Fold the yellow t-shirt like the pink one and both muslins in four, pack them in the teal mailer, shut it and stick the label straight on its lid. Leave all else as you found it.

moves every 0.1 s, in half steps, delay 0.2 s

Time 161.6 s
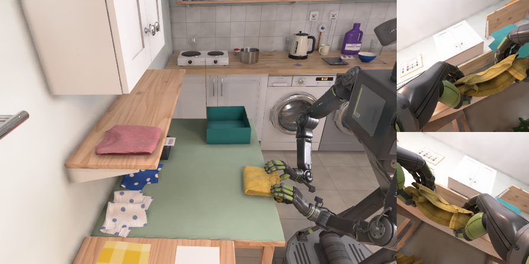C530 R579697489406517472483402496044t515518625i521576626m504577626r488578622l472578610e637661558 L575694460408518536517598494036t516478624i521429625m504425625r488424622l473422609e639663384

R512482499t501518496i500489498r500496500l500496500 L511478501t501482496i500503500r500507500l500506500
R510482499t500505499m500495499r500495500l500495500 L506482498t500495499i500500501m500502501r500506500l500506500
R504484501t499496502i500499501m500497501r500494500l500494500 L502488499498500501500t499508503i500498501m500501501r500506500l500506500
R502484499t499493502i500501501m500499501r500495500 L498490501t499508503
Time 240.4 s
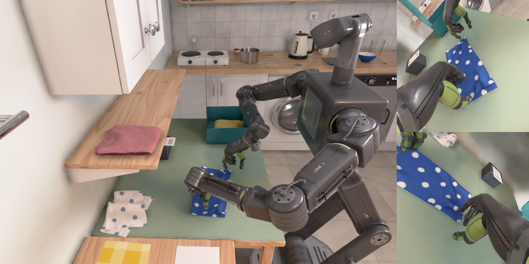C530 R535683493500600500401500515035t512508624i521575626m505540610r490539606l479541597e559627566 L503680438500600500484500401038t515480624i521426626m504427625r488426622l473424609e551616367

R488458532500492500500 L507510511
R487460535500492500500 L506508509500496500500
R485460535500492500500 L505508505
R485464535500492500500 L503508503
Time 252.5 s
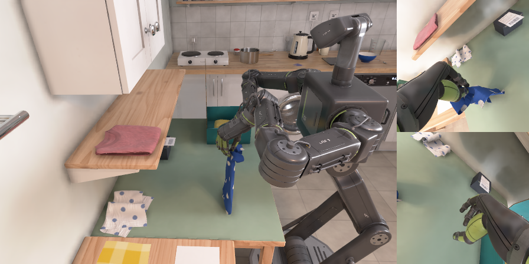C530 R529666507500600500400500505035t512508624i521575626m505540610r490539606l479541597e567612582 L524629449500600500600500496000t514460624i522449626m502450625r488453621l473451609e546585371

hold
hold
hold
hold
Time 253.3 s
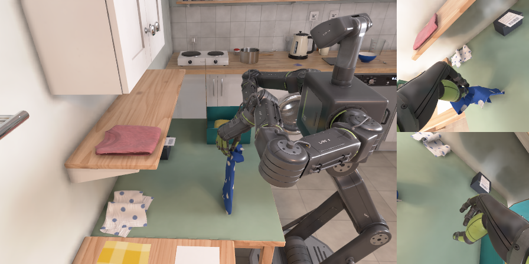C530 R529666507500600500400500505035t512508624i521575626m505540610r490539606l479541597e567612582 L524629449500600500600500496000t514460624i522449626m502450625r488453621l473451609e546585371

L502490499
L500480500502498499500
L498476501
L498476501
L496478501
L494480500
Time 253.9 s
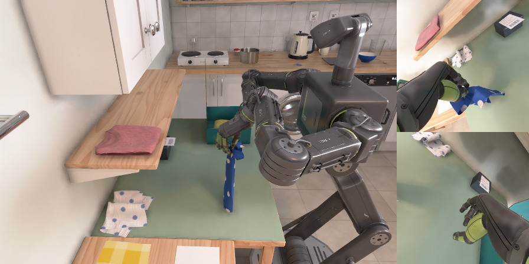C530 R529666507500600500400500505035t512508624i521575626m505540610r490539606l479541597e567612582 L524626449500600501600500497000t514460624i522449626m502450625r488453621l473451609e546584371

L490480501e502486499
L490482501
L496488499
L500494500
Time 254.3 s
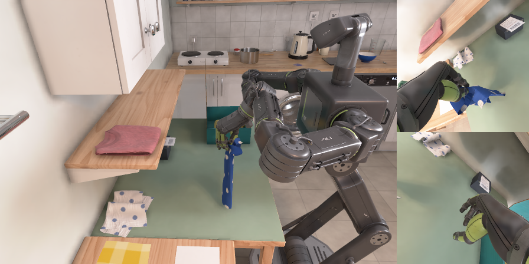C530 R528666507500600500400500505035t512508624i521575626m505540610r490539606l479541597e567612582 L522622450500600501600500497000t514460624i522449626m502450625r488453621l473451609e546581372

L502498499500500500500
hold
hold
hold
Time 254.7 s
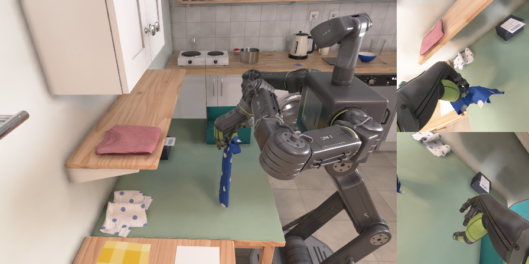C530 R529666507500600500400500505035t512508624i521575626m505540610r490539606l479541597e567612582 L521621450500600500600500497000t514460624i522449626m502450625r488453621l473451609e546581372

hold
hold
hold
L520500499
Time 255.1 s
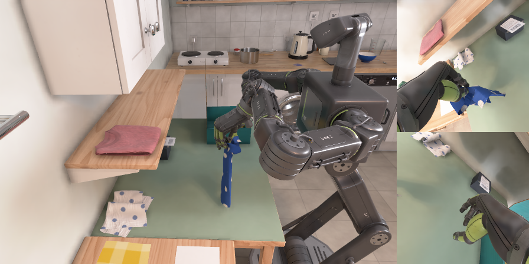C530 R529666507500600500400500505035t512508624i521575626m505540610r490539606l479541597e567612582 L521621450500600500600500497000t514460624i522449626m502450625r488453621l473451609e546581372

L538502496
L546502496t506462479
L543504497500502500500
L522510498
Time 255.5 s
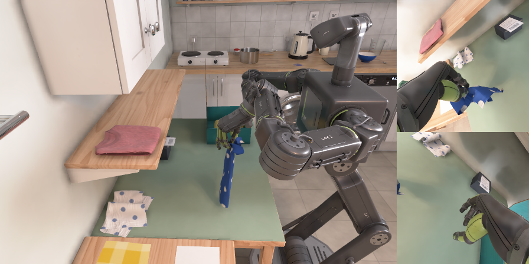C530 R528666507500600500400500505035t512508624i521575626m505540610r490539606l479541597e567612582 L525621450500600500600500497000t514460624i522449626m502450625r488453621l473451609e546581372

L500514500m503511494
L482518501
L471522500
L466522499
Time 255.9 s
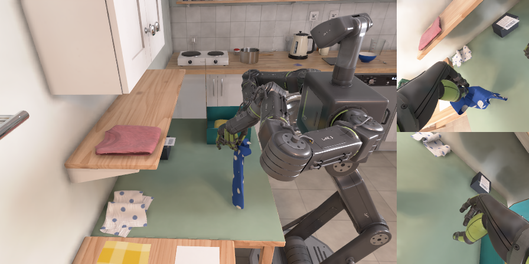C530 R529666507500600500400500505035t512508624i521575626m505540610r490539606l479541597e567612582 L530624449500600500600500496000t514460624i522449626m502450625r488453621l473451609e546581372

L465520499
L465520501
L465520501e497510505
L465520501e497510505
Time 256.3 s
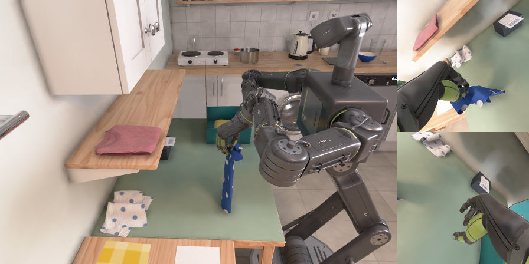C530 R528666507500600500400500505035t512508624i521575626m505540610r490539606l479541597e567612582 L522629449500600500600500496000t514460624i522449626m502450625r488453621l473451609e546585371

L467520501e497508505
L469522500e497516503
L469524500e497516503
L471528500
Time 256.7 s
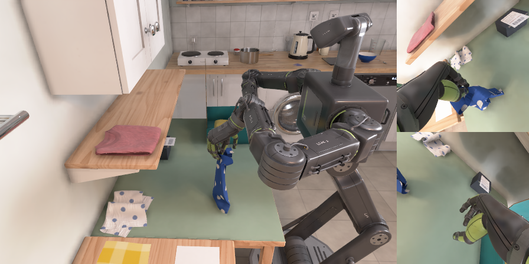C530 R529666507500600500400500505035t512508624i521575626m505540610r490539606l479541597e567612582 L514633450501600500600499496000t514460624i522449626m502450625r488453621l473451609e545588372

L473530499
L475530500
L473530501
L473530501
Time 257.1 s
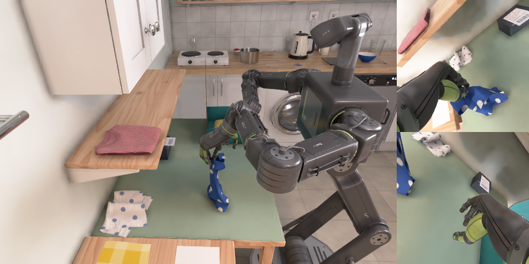C530 R529666507500600500400500505035t512508624i521575626m505540610r490539606l479541597e567612582 L507640450500600500600500496000t514460624i522449626m502450625r488453621l473451609e545591372

L475530499498500501500
L475530499
L473530501
L473530501
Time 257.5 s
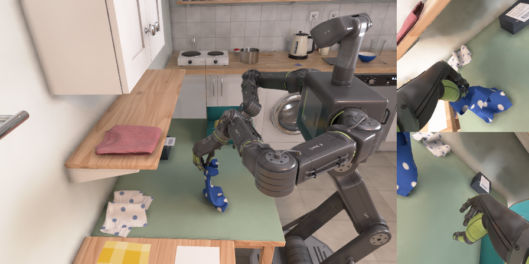C530 R528666507500600500400500505035t512508624i521575626m505540610r490539606l479541597e567612582 L501647450500600500600500496000t514460624i522449626m502450625r488453621l473451609e544595374

L475530499
L475530499
L473530501
L473530501e495512512
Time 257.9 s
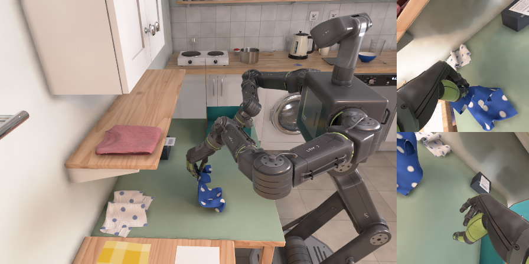C530 R528666507500600500400500505035t512508624i521575626m505540610r490539606l479541597e567612582 L494654451501600500600499496000t514460624i522449626m502450625r488453621l473451609e543599376

L475528500e495510512
L487516499
L498504499
hold
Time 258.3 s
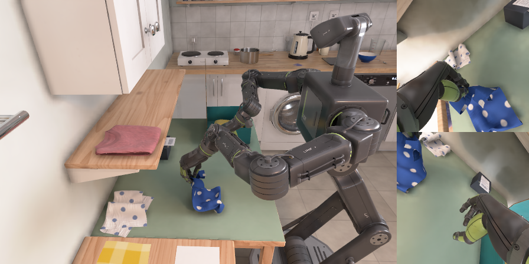C530 R528666507500600500400500505035t512508624i521575626m505540610r490539606l479541597e567612582 L488661451500600500600499496000t514460624i522449626m502450625r488453621l473451609e542602378

hold
hold
hold
hold
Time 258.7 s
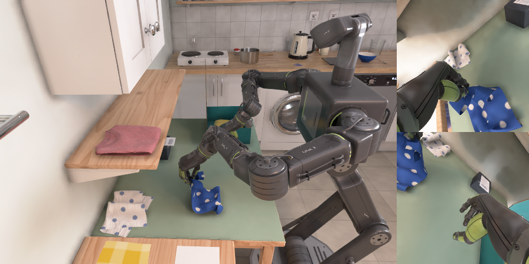C530 R529666507500600500400500505035t512508624i521575626m505540610r490539606l479541597e567612582 L488661451500600500600500496000t514460624i522449626m502450625r488453621l473451609e541603379

R505494503500486500500t502509500i500496499m500507505r499507505l498507505 L515476502500508500500
R508488508498474501500t503514500i500497500m499530515r498528514l494532512 L528452505500514500500
R511486511498468501500i500498500m499528513r498527513 L533442506502518501500
R513486511500468500500m499521508l498520504 L533444506502518499500
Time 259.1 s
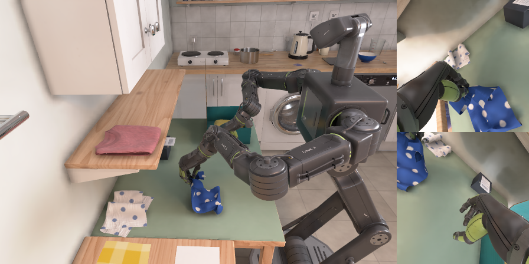C530 R529666507500600500400500501033t513510625i521574626m505542611r490540608l478543599e568611583 L489660451500600500600500494000t514460624i522449626m502450625r488453621l473451609e542602378

R511488509501470502500r500511502l500507500 L533446506500518500500
R508488508500470500500 L531446506500518500500
R509488510500468500500m500501500 L528452511500522500500e507472488
R509490510500470500500 L525460516500526500500e506474490
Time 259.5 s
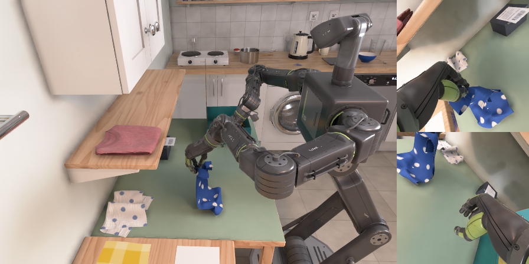C530 R531663509499600500403499477035t515521624i521572626m504571625r488568621l473573609e576607590 L495648453500600500598500480000t514460624i522449626m502450625r488453621l473451609e544597374

R511492511500470500500 L524464518500528500500e503478497
R511492511500468500500 L526466520499530498500
R511490509500468500500 L526464520502530499500
R511490509500470500500 L524464520502528499500
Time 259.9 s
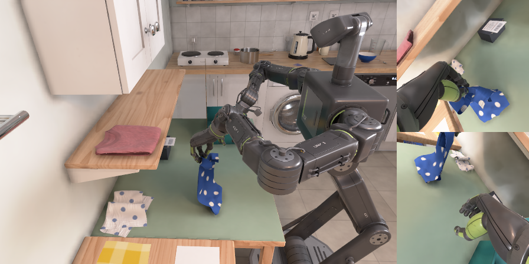C530 R532662512500600500410500455036t515522624i521572626m504572625r488572621l473574609e584603594 L501639456499600500593501463000t514460624i522449626m502450625r488453621l473451609e545591372

R511492509500470500500e521482509 L524466518500528500500
R511492509500470500500 L524466520500530500500
R511492509500468500500 L524466520502530499500
R511492509502468499500 L522466521502528499500
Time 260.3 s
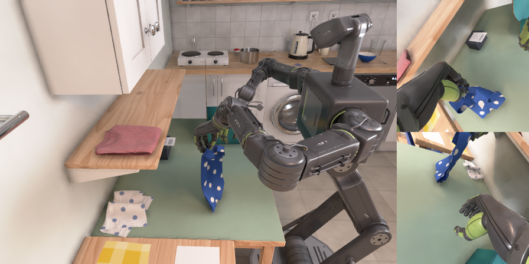C530 R535660514500600499423500436036t515522624i521572626m504572625r488572621l473574609e590600597 L506632460500600500582500443000t514460624i522449626m501450625r488453621l473451609e545588371

R510492508501470502500 L519472524500528500500
R510492506501472502500 L519482530499530498500
R510496506500472500500 L516488535499532498500
R508496506500474500500 L514492536502532499500
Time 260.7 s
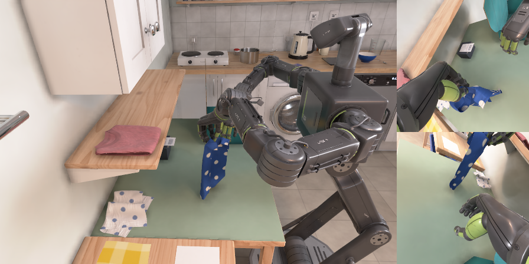C530 R536659516500600499440499420036t515522624i521572626m504572625r488572621l473574609e593599598 L510625466500600500568501427000t514460624i522449626m501450625r488453621l473451609e545586373

R507496504502474499500 L512492538502530499500
R509496504502474499500 L512492538500530500500
R509496504500472500500 L514492536500530500500
R510496506500472500500 L514494536502530499500e486502533
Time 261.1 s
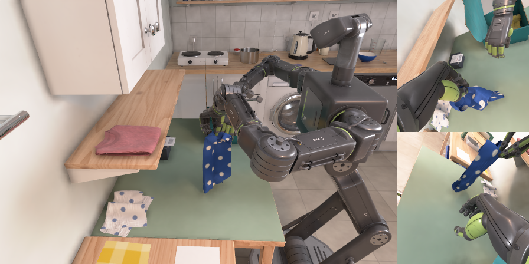C530 R538658518500600499457500410036t515522624i521572626m504572625r488572621l473574609e594598598 L513624474500600500549500413000t514460624i522449626m501450625r488453621l473451609e542587379

R509496504500474500500 L514492538502530499500
R509496504500474500500 L514492536501530502500
R509496502502476499500 L512498538501532502500
R507496502502478499500 L512502542500532500500
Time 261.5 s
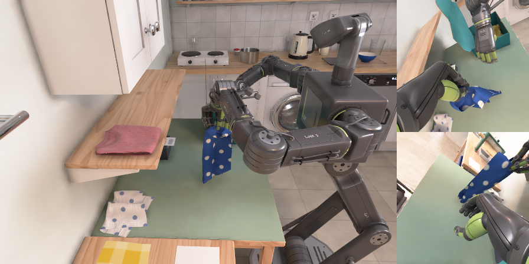C530 R539658519500600499476499403036t515522624i521572626m504572625r488572621l473574609e593598598 L516622483501600500527500404000t514459624i522449626m501450625r488453621l473451609e538587386

R503498503500482500500 L511508547500530500500
R503498503500484500500 L509510547502528499500
L505506528502518499500
L504500507
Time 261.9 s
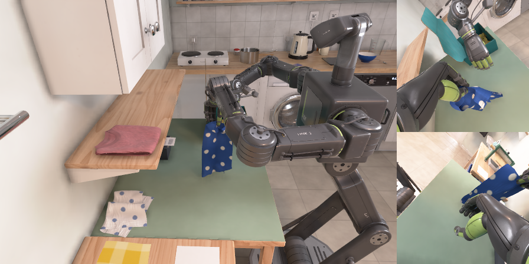C530 R540658521500600499493499400036t515522624i521572626m504572625r488572621l473574609e592599598 L518623492500600500504500400000t513459624i522449626m501450625r488453621l473451609e535590396

hold
hold
hold
hold
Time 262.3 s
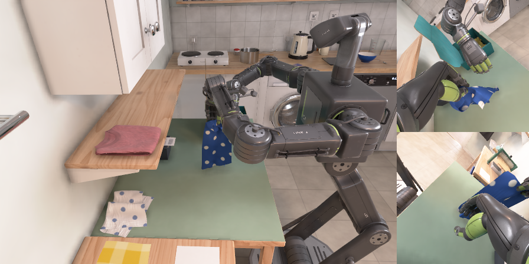C530 R541658521501600500497500400036t515522624i521572626m504572625r488572621l473574609e591599597 L518624496501600501496501400000t513459624i522449626m501449626r488453621l473451609e534592401

hold
hold
R501498498 L503498495
R501498496
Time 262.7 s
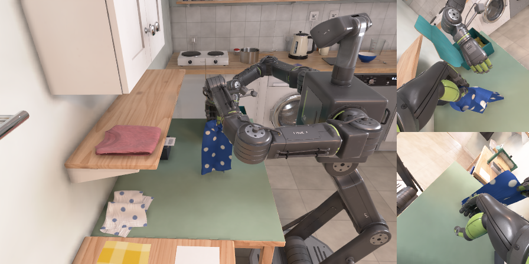C530 R540658521501600500497500400036t515522624i521572626m504572625r488572621l473574609e591599597 L518624496501600501496501400000t513459624i522449626m501449626r488453621l473451609e534592401

L501498496
hold
hold
hold
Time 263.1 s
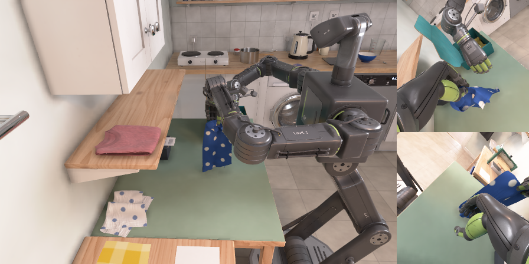C530 R540658521501600500496500400036t515522624i521572626m504572625r488572621l473574609e591599597 L518624496500600501496501400000t513459624i522449626m501449626r488453621l473451609e534592400

hold
hold
hold
hold
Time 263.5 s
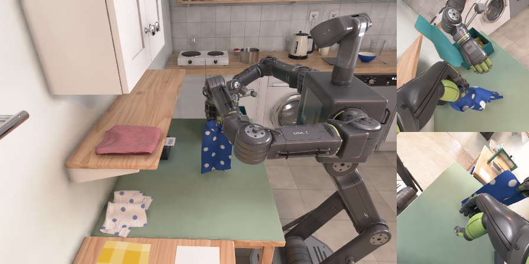C530 R540658521501600500496500400036t515522624i521572626m504572625r488572621l473574609e591599597 L518624496501600501496501400000t513459624i522449626m501449626r488453621l473451609e534592400

hold
hold
hold
hold
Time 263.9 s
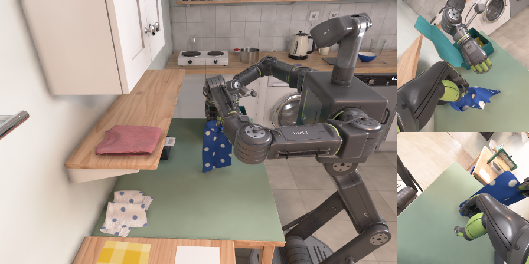C530 R540658521501600500496500400036t515522624i521572626m504572625r488572621l473574609e591599597 L518624496501600501496501400000t513459624i522449626m501449626r488453621l473451609e534592400

hold
hold
hold
hold
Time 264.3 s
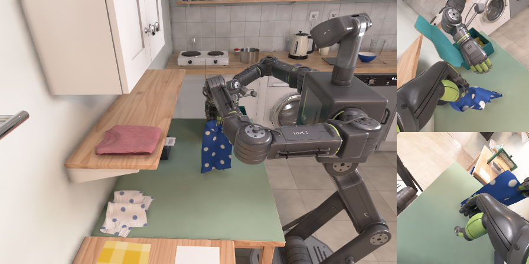C530 R540658521501600500496500400036t515522624i521572626m504572625r488572621l473574609e591599597 L518624496501600501496501400000t513459624i522449626m501449626r488453621l473451609e534592400

hold
hold
hold
hold
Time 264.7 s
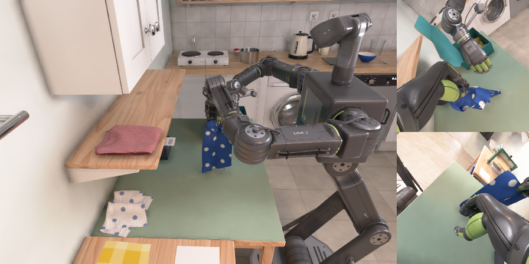C530 R540658521501600500496500400036t515522624i521572626m504572625r488572621l473574609e591599597 L518624496501600501496501400000t513459624i522449626m501449626r488453621l473451609e534592400

hold
hold
L502510485498500501500
L503520472
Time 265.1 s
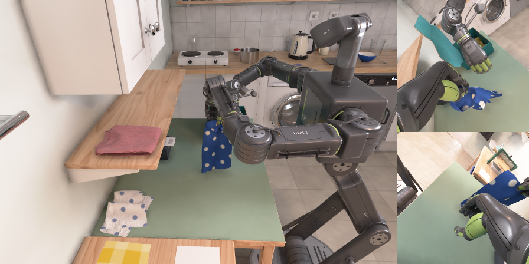C530 R540658521501600500496500400036t515522624i521572626m504572625r488572621l473574609e591599597 L518624496501600501496501400000t513459624i522449626m501449626r488453621l473451609e534592400

L501526466
L502526468e505512474
L502526468
L502524468498500501500
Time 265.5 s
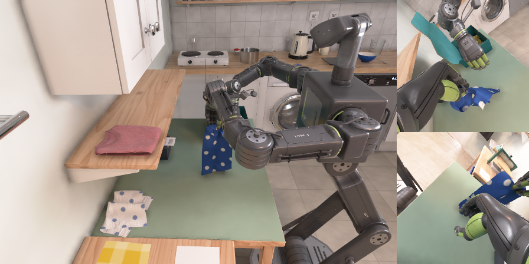C530 R540658521501600500496500400036t515522624i521572626m504572625r488572621l473574609e591599597 L518628492500600500496500400000t513459624i522449626m501449626r488453621l473451609e535594396

L502526470494500502500
L502526470490500501500
L502526470487500499500
L500524471485500500500
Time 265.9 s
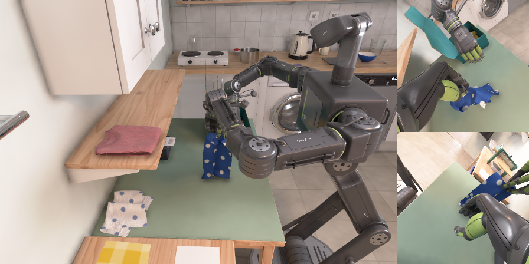C530 R540658521501600500496500400036t515522624i521572626m504572625r488572621l473574609e591599597 L518634485500600498496498400000t513459624i522449626m501449626r488453621l473451609e536596391

L500524471486500502500
L500524471486500502500
L502526470486500502500
L502526470488500501500
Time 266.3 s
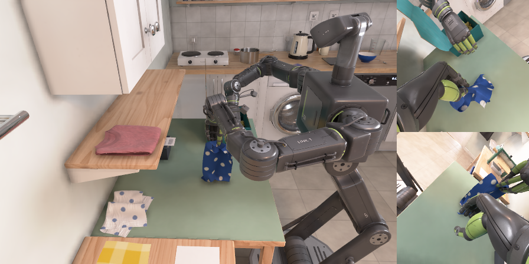C530 R540658521501600500496500400036t515522624i521572626m504572625r488572621l473574609e591599597 L517640479500599488496488401000t513459624i522449626m501449626r488453621l473451609e537597389

L502526470487500499500
L500526471485500500500
L501526473484500502500e499492502
Re498494501 L501526473484500500500
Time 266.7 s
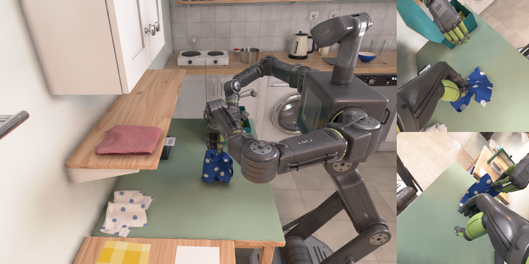C530 R540658521501600500496500400036t515522624i521572626m504572625r488572621l473574609e591599597 L517646472499598478497478402000t513459624i522449626m501449626r488453621l473451609e537597388

L501526475484502500500
L501528473482502501500
L501530473482500501500
L501528473482500501500
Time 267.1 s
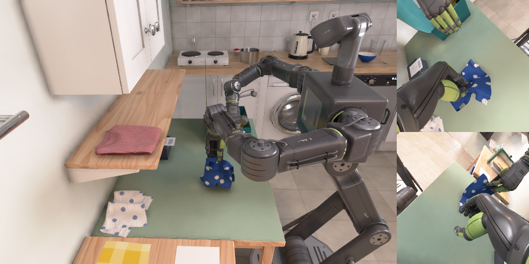C530 R540657521500600500496500400036t515522624i521572626m504572625r488572621l473574609e591598597 L517652467499594466496466406000t513459624i522449626m501449626r488453621l473451609e537596389

L501528475482500503500
L503528474482500501500
L503528472482500501500
L501528473484500500500
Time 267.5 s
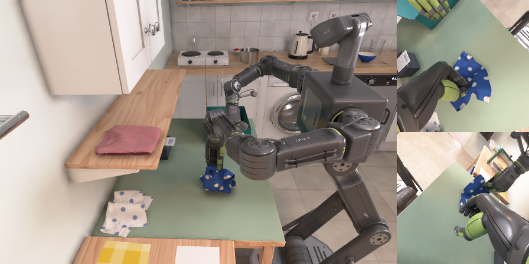C530 R540658521501600500496500400036t515522624i521572626m504572625r488572621l473574609e591598597 L517659461498588453497453412000t513459624i522449626m501449626r488453621l473451609e537597390

L501528473484500500500
L501528473482500501500
L501530473482500503500
L501530475484500502500
